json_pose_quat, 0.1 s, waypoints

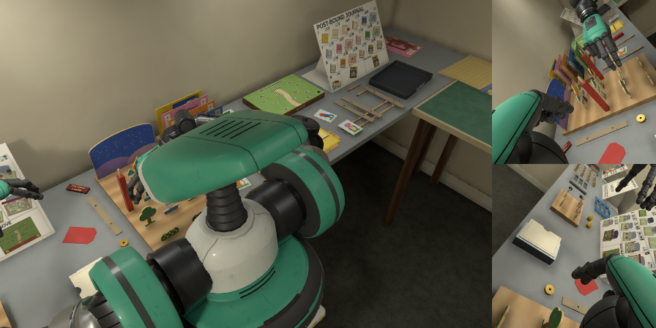R 423 -22 168, 2 11 -99, 11 99 12, 96, tips 15 -9 124, 23 101 126, 6 103 126, -10 40 66, -22 39 60. L 485 291 260, 6 -26 -96, -23 94 -26, 96, tips 15 12 123, 21 -106 124, 4 -106 125, -13 -107 122, -28 -104 102. Base. Camera -331 274 992, 56 -47 -68, -65 -76 0
{"right": {"position": [0.423, -0.022, 0.168], "rotation": [0.005, 0.056, 0.997, 0.058], "gripper": 0.096, "thumb": [0.015, -0.009, 0.124], "index": [0.023, 0.101, 0.126], "middle": [0.006, 0.103, 0.126], "ring": [-0.010, 0.040, 0.066], "little": [-0.022, 0.039, 0.060]}, "left": {"position": [0.485, 0.291, 0.260], "rotation": [0.017, -0.122, 0.984, -0.132], "gripper": 0.096, "thumb": [0.015, 0.012, 0.123], "index": [0.021, -0.106, 0.124], "middle": [0.004, -0.106, 0.125], "ring": [-0.013, -0.107, 0.122], "little": [-0.028, -0.104, 0.102]}, "base": [0.000, 0.000, 0.000]}

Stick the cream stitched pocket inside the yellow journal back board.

{"right": {"position": [0.406, 0.056, 0.142], "rotation": [0.007, 0.060, 0.996, 0.063], "thumb": [0.015, -0.008, 0.124], "index": [0.023, 0.103, 0.126], "middle": [0.006, 0.102, 0.126], "ring": [-0.010, 0.040, 0.067], "little": [-0.021, 0.039, 0.059]}, "left": {"rotation": [0.017, -0.126, 0.983, -0.132]}}
